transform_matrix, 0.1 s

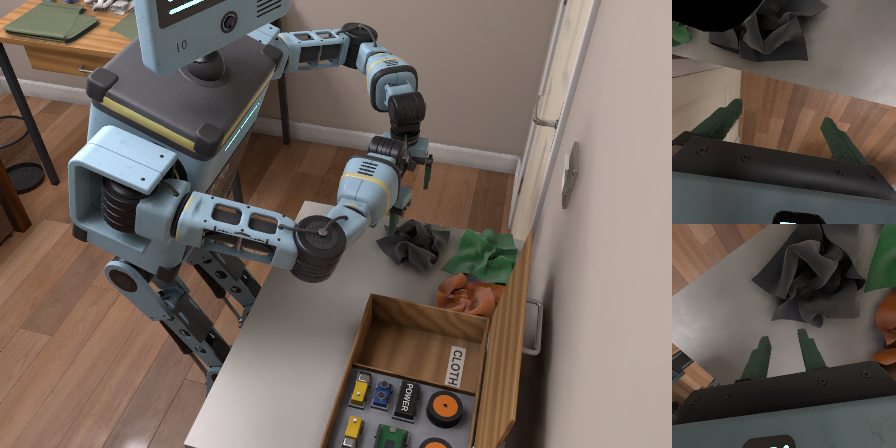R 428 108 89, 0 0 -100, 97 -25 0, 38. L 439 265 106, 1 0 -100, -100 0 -1, 110. Base. Camera 643 -932 1096, -22 69 -69, 96 29 -2
right matrix: 0.248 0.969 -0.003 0.428 0.969 -0.248 -0.001 0.108 -0.002 -0.003 -1.000 0.089; gripper: 0.038
left matrix: 0.003 -1.000 0.010 0.439 -1.000 -0.003 -0.002 0.265 0.002 -0.010 -1.000 0.106; gripper: 0.110
base: 0.000 0.000 0.000

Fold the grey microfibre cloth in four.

right matrix: 0.247 0.969 -0.001 0.426 0.969 -0.247 0.003 0.118 0.003 -0.002 -1.000 0.072
left matrix: 0.003 -1.000 0.010 0.439 -1.000 -0.003 -0.003 0.265 0.003 -0.010 -1.000 0.106
